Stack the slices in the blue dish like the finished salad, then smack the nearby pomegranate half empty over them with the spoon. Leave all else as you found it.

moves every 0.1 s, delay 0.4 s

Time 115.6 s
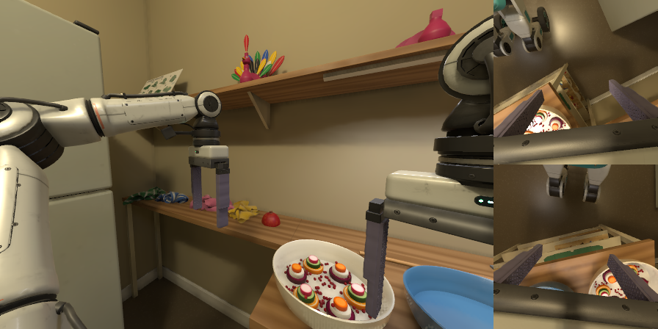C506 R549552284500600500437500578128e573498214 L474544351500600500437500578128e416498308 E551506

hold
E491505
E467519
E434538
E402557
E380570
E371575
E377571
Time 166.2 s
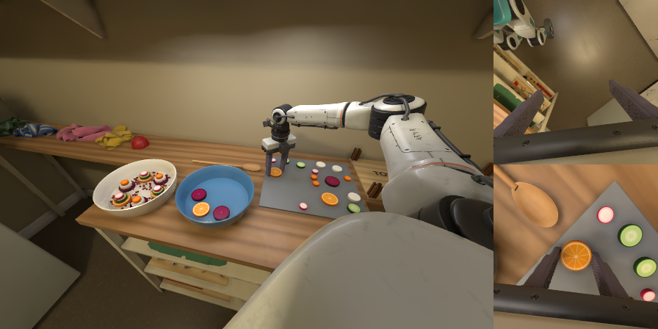C538 R530622391500600501591499541059e579537336 L376531195500600500427500432128e424485141 E457538

R491478491500494500497
R484474484500489500496
R479474480500485500509e500490499
R476476477499483500497
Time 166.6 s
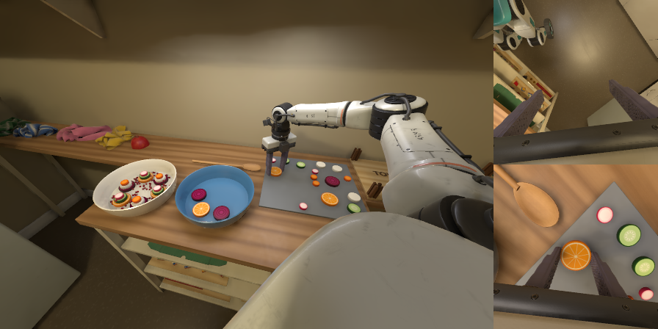C538 R530620390500600501591499541058e579536336 L376531195500600500427500432128e424485141 E457538

R474482475499482500496
R474488475499482500509
R474495475499482500500
R474499475500482500509
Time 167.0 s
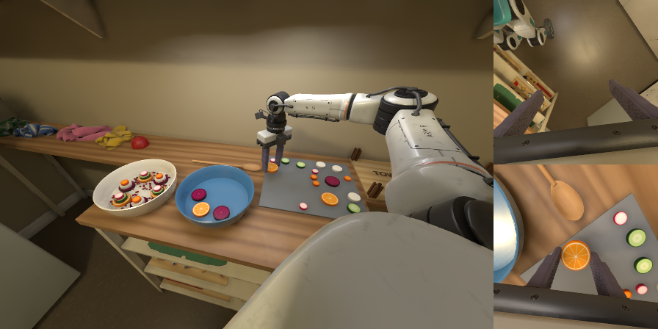C538 R523609383500600501582499557056e580533335 L376531195500600500427500432128e424485141 E457538

R474501475500482500497
R474501475499482500496
R474501475499482500509e485494505
R474501475500482501500e485492504
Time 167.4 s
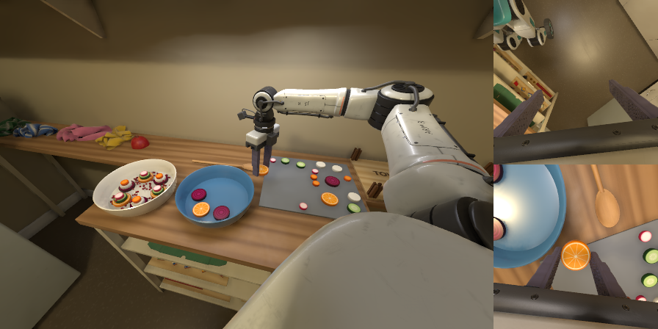C538 R511605372500600500563499578056e577531336 L376531195500600500427500432128e424485141 E457538

R474501475500482501500
R476501476499483500500
R480501481499486500497
R486500487500490500509
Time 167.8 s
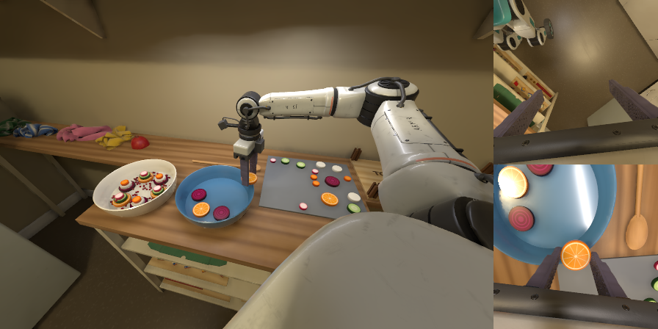C538 R499605361501600501539499592056e571530338 L376531195500600500427500432128e424485141 E457538

R493500493500495500500
hold
hold
hold
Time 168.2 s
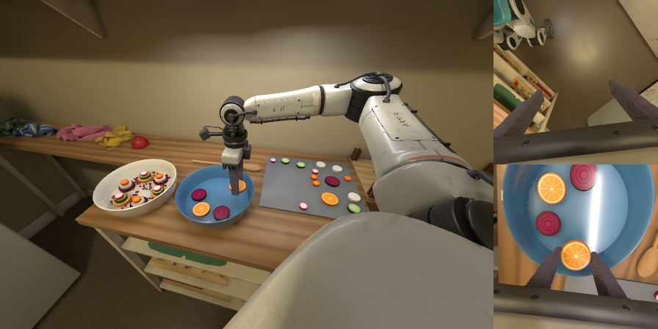C538 R490605352500600500516500599056e564527340 L376531195500600500427500432128e424485141 E457538

R500500500500500500497
R500500500500500500496
R500500500500500500509
hold
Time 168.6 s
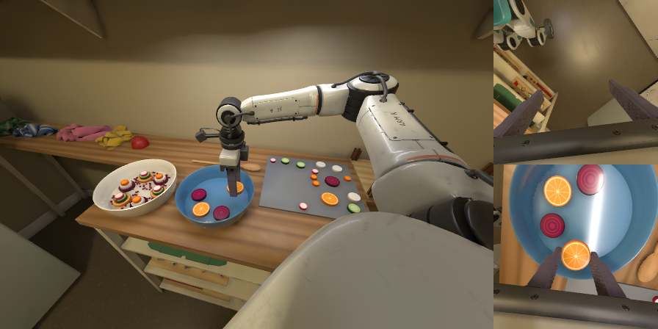C538 R489605351500600500513500599056e562527341 L376531195500600500427500432128e424485141 E457538

R500500500500500500509
hold
R500500500500500500497
R500500500500500500509
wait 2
R500511500500499500500
R501523500500498501500
R501531500500497501500
R501533500500497500500
R500526500500498500500
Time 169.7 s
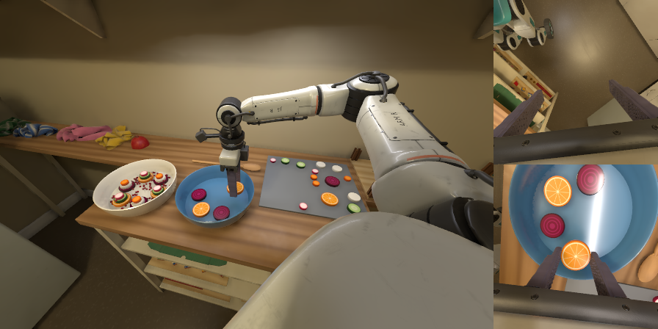C538 R489606351500600500513500599055e562527341 L376531195500600500427500432128e424485141 E457538

R500516500500499500510
R500507499500500500507
R500501500
R500493500
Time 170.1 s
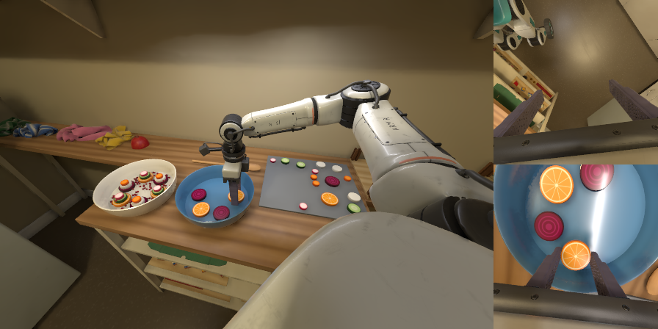C538 R489618350500600500509500600056e561532342 L376531195500600500427500432128e424485141 E457538

R500484500
R501471500e507486497
R503462501
R513467503500500500500
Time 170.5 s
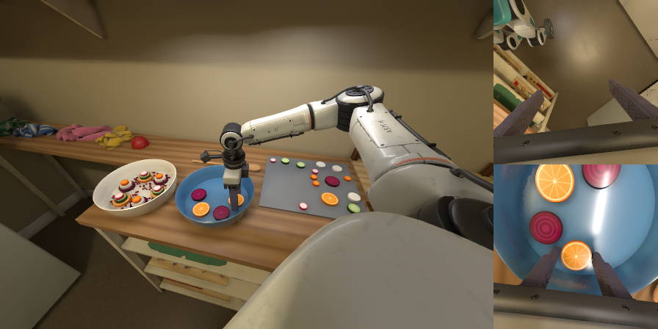C538 R489622350500600500508500600063e560533342 L376531195500600500427500432128e424485141 E457538

R526478506500500500503
R538489510
R546497512
R549501512
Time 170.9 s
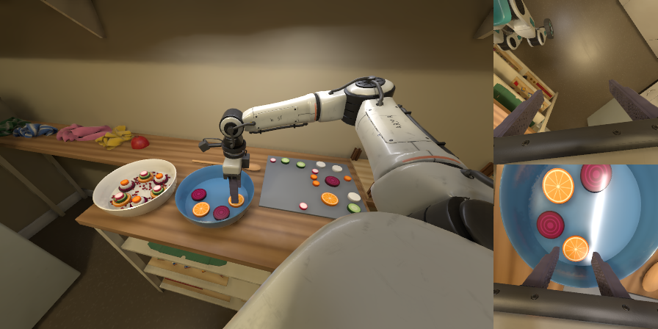C538 R489610351500600500508500600063e563529341 L376531195500600500427500432128e424485141 E457538

R549501513
R549501513
R549501513
R549501512500500499503
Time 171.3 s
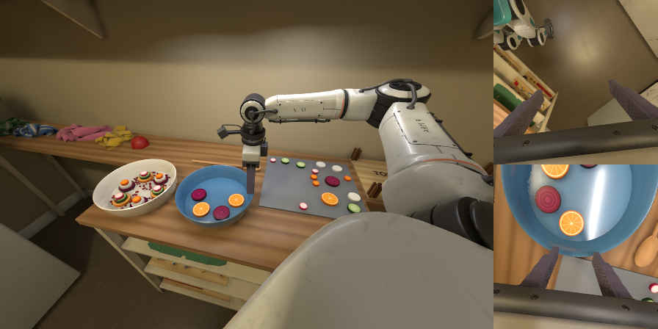C538 R505604355499600500508500600066e578531336 L376531195500600500427500432128e424485141 E457538

R549501512
R549501512
R549500513500501499504
R549501513e516515479
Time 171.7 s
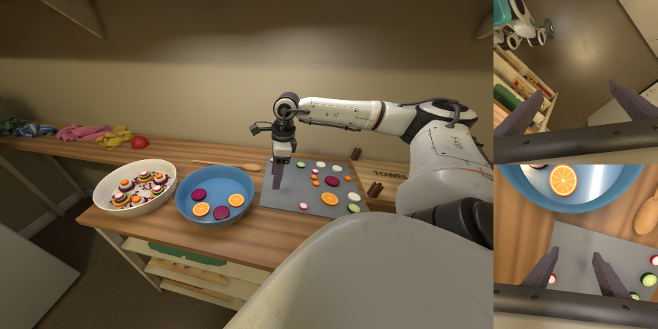C538 R527605360499600500508500600066e595538326 L376531195500600500427500432128e424485141 E457538

R549501513
R549501513
R549501512
R549500512
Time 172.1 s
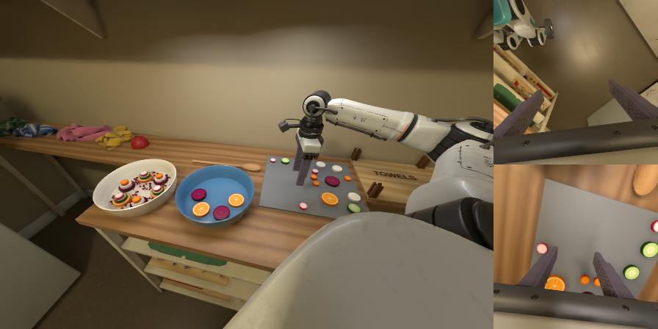C538 R549605366499600500509500600070e605544316 L376531195500600500427500432128e424485141 E457538

R547500512500500499503e504507492
R537501510
R525501507
R513500504
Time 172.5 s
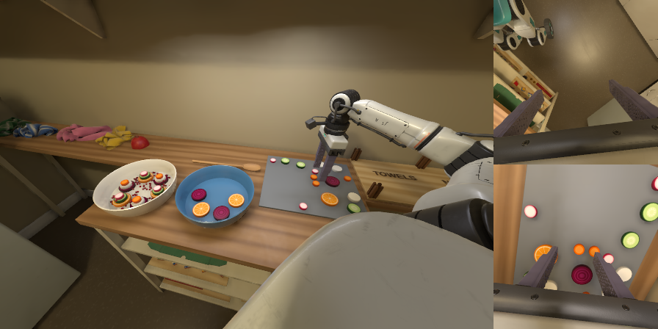C538 R571606371499600500509500600070e610549308 L376531195500600500427500432128e424485141 E457538

R504500501
R500500500501500500500
hold
hold
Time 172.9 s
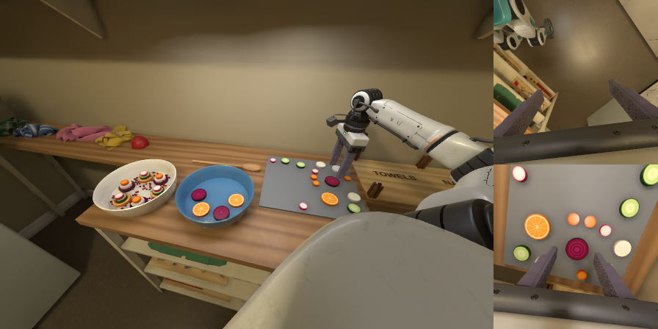C538 R587606375499600499509501600073e612551305 L376531195500600500427500432128e424485141 E457538

hold
R499510501
R499522501
R500530501
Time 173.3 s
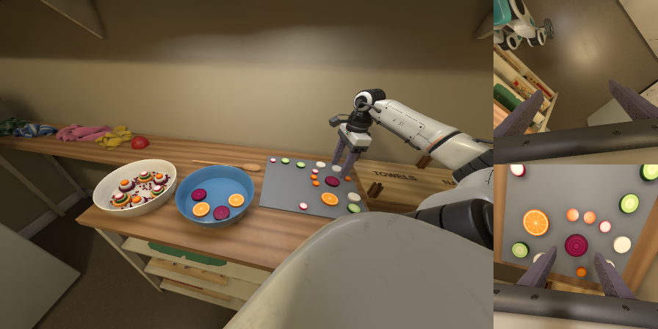C538 R589606375500600500509500600073e612551305 L376531195500600500427500432128e424485141 E457538

R500532500500501500500
R500525500e500503499
R500516500e499504501
R500508500500500500500
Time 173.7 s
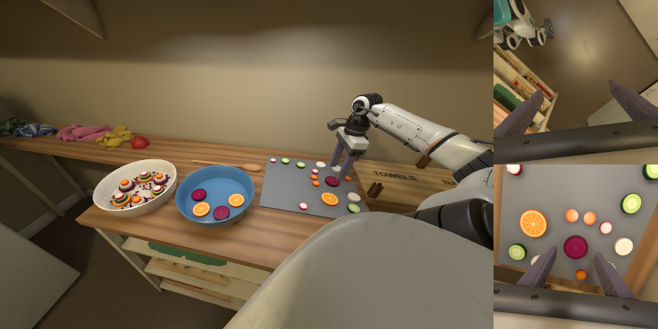C538 R588610376500600500509500600073e612551305 L376531195500600500427500432128e424485141 E457538

hold
R500500500
R500500500500500500497
R500500500500500500496
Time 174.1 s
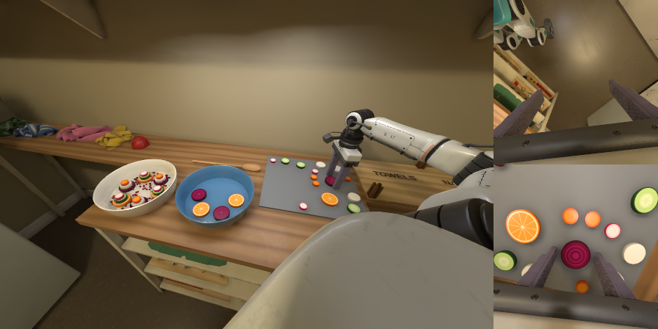C538 R588622376500600500510500600073e612552305 L376531195500600500427500432128e424485141 E457538

hold
R500500500500500500497
hold
R500500500500500500497
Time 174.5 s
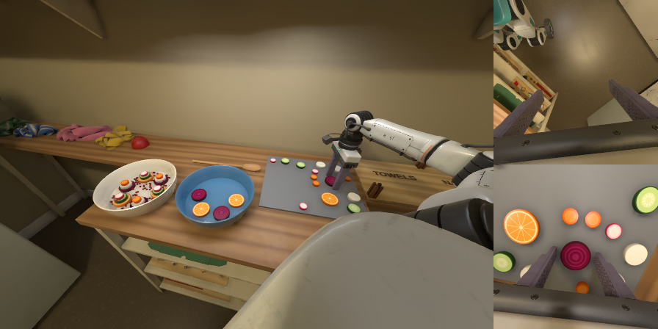C538 R588622376500600500510500600072e612552305 L376531195500600500427500432128e424485141 E457538

hold
R500500500500500500497
hold
R500500500500500500497
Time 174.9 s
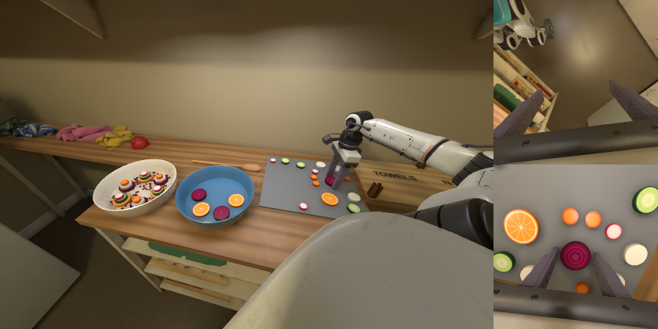C538 R588622376500600500510500600063e612552305 L376531195500600500427500432128e424485141 E457538

hold
R500500500500500500497
hold
hold
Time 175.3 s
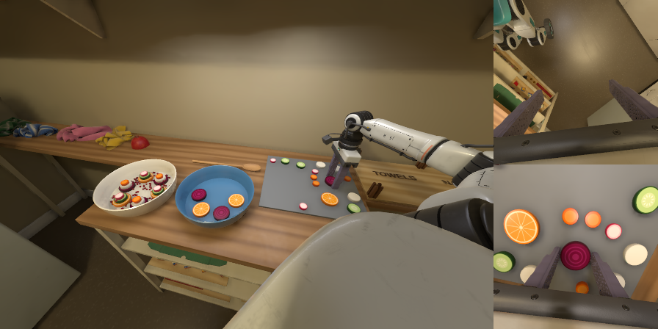C538 R588622376500600500510500600058e612552305 L376531195500600500427500432128e424485141 E457538

R500498500500500500497
R499492500
R496485500500499500500
R485476499500496500497
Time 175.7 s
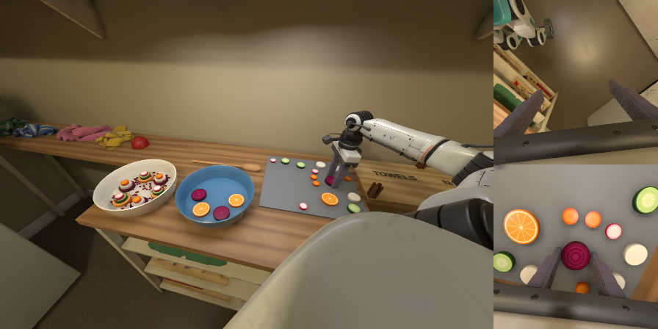C538 R588622376500600500510500600055e612552305 L376531195500600500427500432128e424485141 E457538

R473471498500492500500
R462471498500489500500
R457475497500488500497
R453484496499487500500
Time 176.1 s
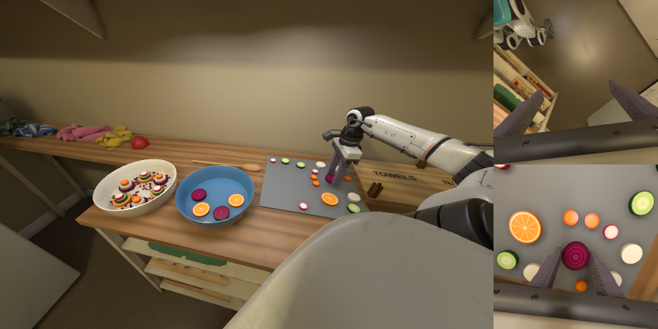C538 R587618376500600500509500600052e612551305 L376531195500600500427500432128e424485141 E457538

R450492496499486500500
R448498497500486500500
R447500496500486500500
R447500496500485501497
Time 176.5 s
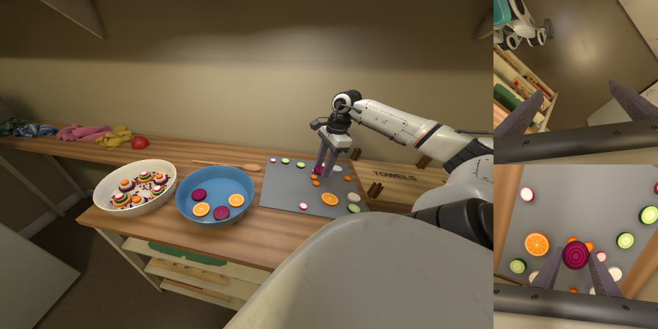C538 R570606375500600501492499600050e609548310 L376531195500600500427500432128e424485141 E457538

R447501496500485501496
R447501496500485501508
R447501497500485500500e466482523
R447500497500485501508
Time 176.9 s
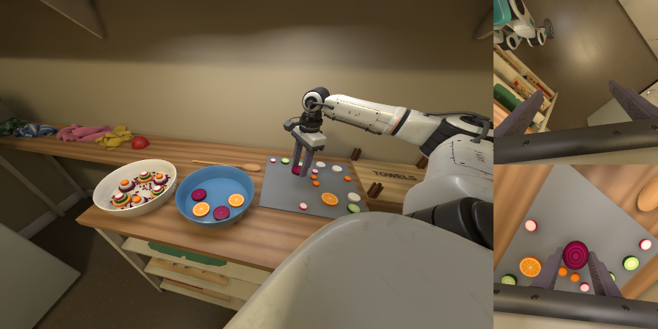C538 R546605373501600500470500595048e602542320 L376531195500600500427500432128e424485141 E457538

R447499497500486501500
R447501496500486501500
R447501497500485501500
R447500496500485500500
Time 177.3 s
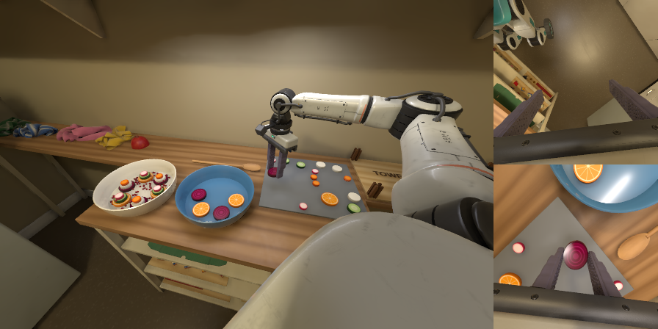C538 R523605371501600500448500586046e588535331 L376531195500600500427500432128e424485141 E457538

R449500496500486500500
R458500497500489501500e463495506
R471500498501492501500e476494502
R486500499501496501500e489498501
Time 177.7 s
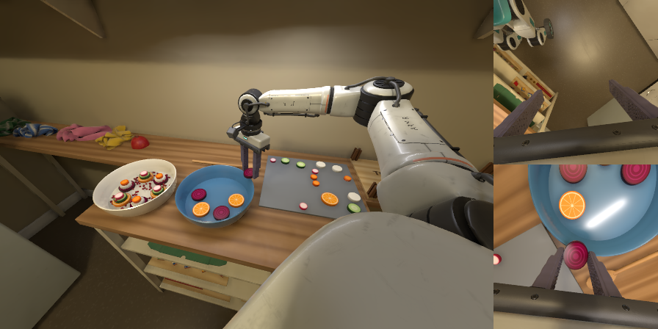C538 R499605370501600499430501572046e569529339 L376531195500600500427500432128e424485141 E457538

hold
hold
R500500500
R500502500500499500500
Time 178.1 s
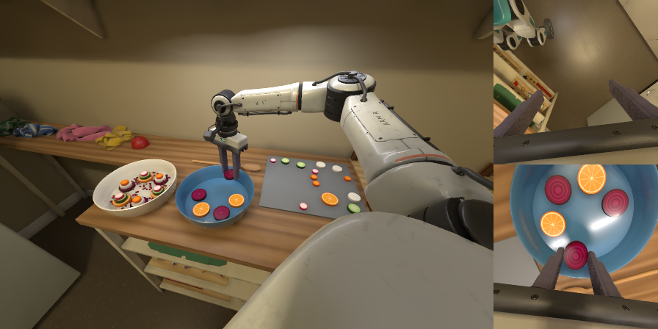C538 R483606368501600500420500560046e553527342 L376531195500600500427500432128e424485141 E457538

R500511499500498500500
R502522499500497500500
R502530499500497500500
R501533499500497500500
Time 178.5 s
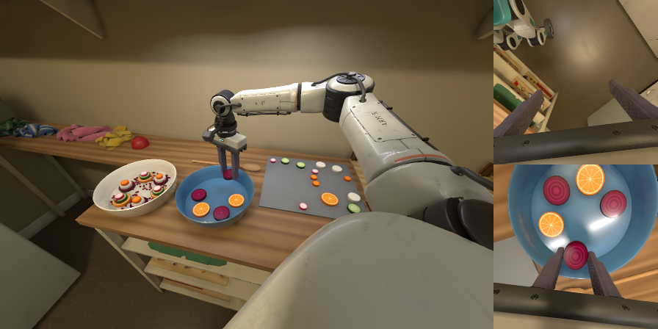C538 R482606369500600500420500560046e552528342 L376532195500600500427500432128e424485141 E457538

R500527499
R500517499500499500516
R500507500
hold
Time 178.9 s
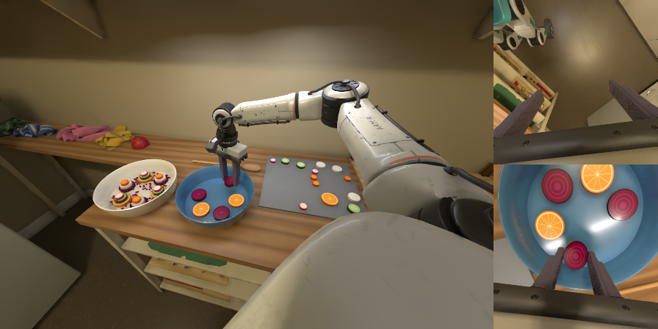C538 R483616368500600500418500557046e552531343 L376531195500600500427500432128e424485141 E457538

hold
hold
hold
R501499500
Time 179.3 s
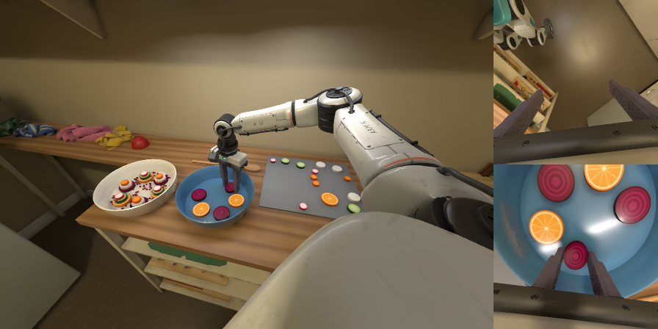C538 R483623368500600500417500555046e551534343 L376532195500600500427500432128e424485141 E457538

R500492500
R500483500
R500470500
R504462499500501500500e508483497
R516467497500504500500
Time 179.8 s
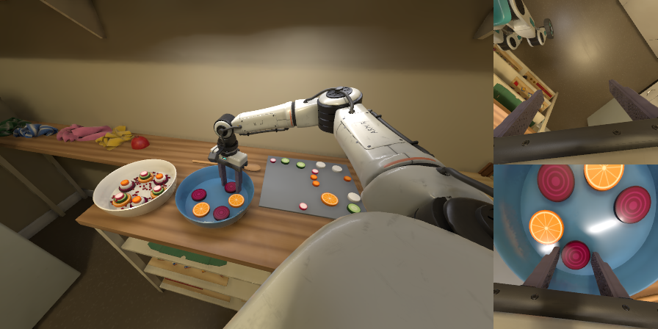C538 R483623368500600500417500555062e551534343 L376532195500600500427500432128e424485141 E457538

R529479495499507500503
R541491493499509500500
R549498492500511500505
R551500491500512499500
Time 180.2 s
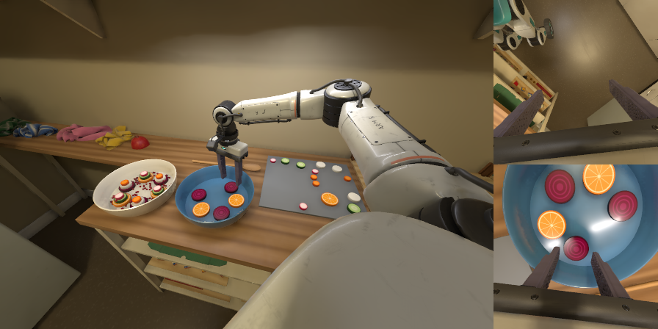C538 R484610368500600500417500556062e553529342 L376531195500600500427500432128e424485141 E457538

R550500491499511499506
R550501491499511500500
R551501491500512500500
R552500491500512499500
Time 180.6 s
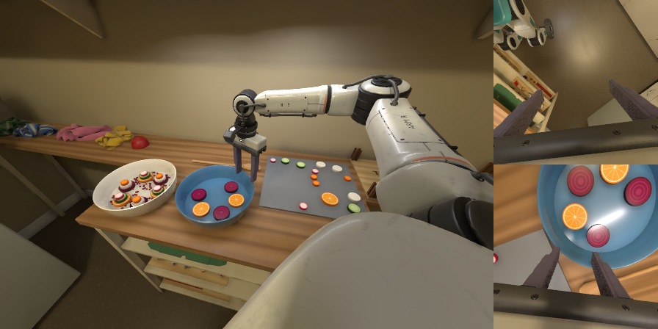C538 R501605365499600500425499567062e571529338 L376531195500600500427500432128e424485141 E457538

R552501491499512499503
R551501492499512499500
R551501492500511499500e529524465
R551500491500511499500e525526464
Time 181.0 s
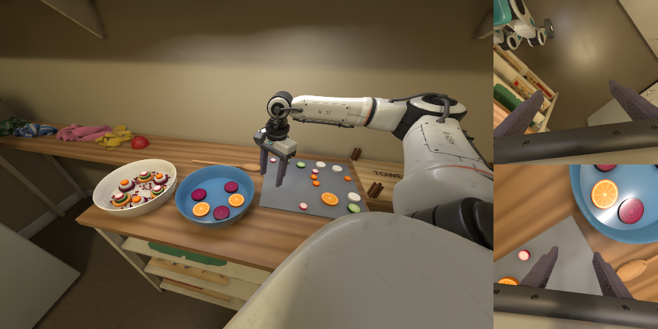C538 R523605361499600500439499579068e592536328 L376531195500600500427500432128e424485141 E457538

R551501491499512499503
R551501491499512499500
R549501492500511499500e517504465
R540501493500509499500e514494471
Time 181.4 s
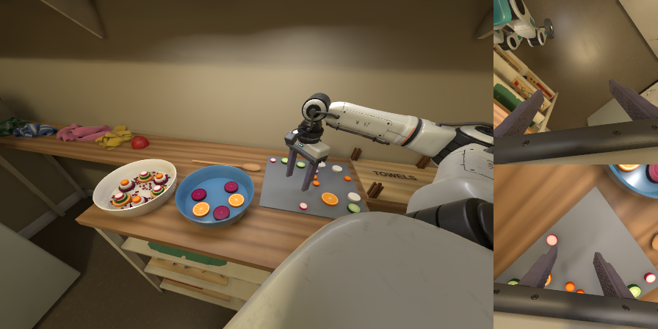C538 R546605357499600500454499589071e607547313 L376531195500600500427500432128e424485141 E457538

R528500495500506499500e510491479
R514500498500503499500
R504500500
hold
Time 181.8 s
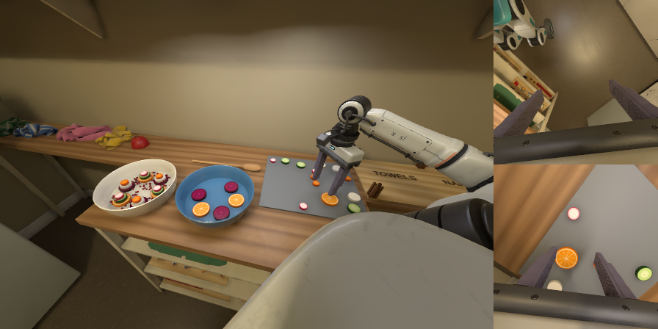C538 R569605353499600500471500596074e616554296 L376531195500600500427500432128e424485141 E457538

hold
R500511500
R500523500
R500530500
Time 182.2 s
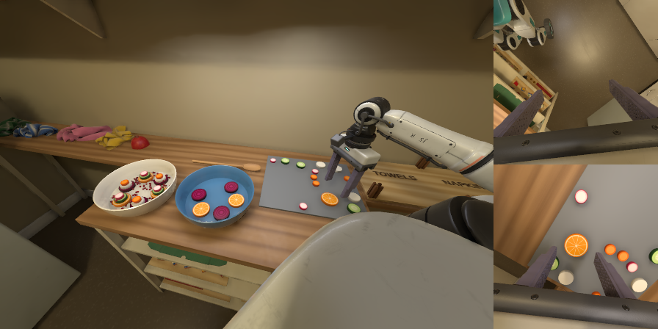C538 R576605352500600500476500597074e618552291 L376531195500600500427500432128e424485141 E457538

R499532500e501502497
R500526499500501500500e500502499
R500517500e500502499
R500508500
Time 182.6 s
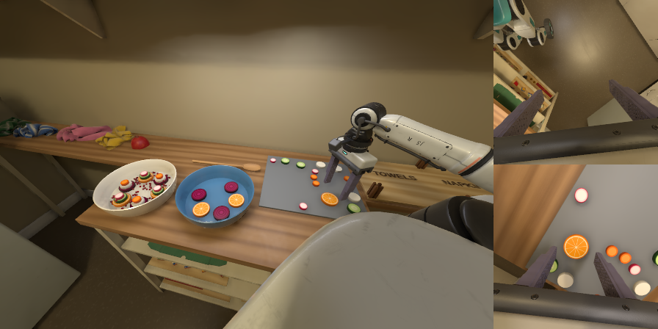C538 R576610352500600500476500597074e619551291 L376531195500600500427500432128e424485141 E457538

hold
R500500500
R500500500500500500497
hold
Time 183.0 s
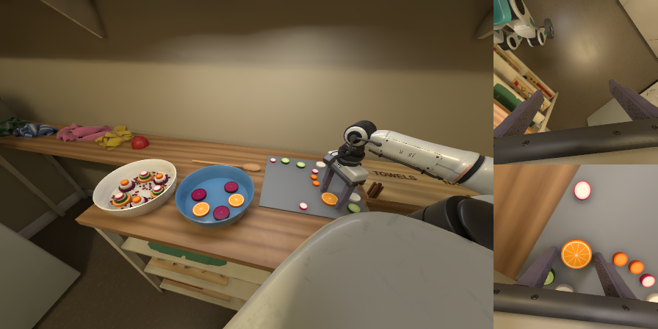C538 R576622352501600499477501597074e619552290 L376531195500600500427500432128e424485141 E457538

hold
R500500500500500500496
hold
R500500500500500500497
hold
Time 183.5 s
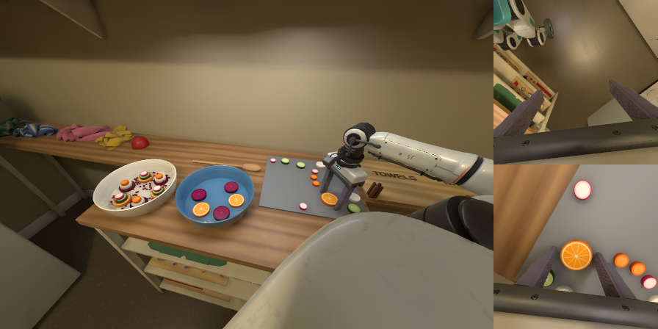C538 R576622352500600500477500597071e619552290 L376532195500600500427500432128e424485141 E457538

R500500500500500500497
hold
R500500500500500500497
hold
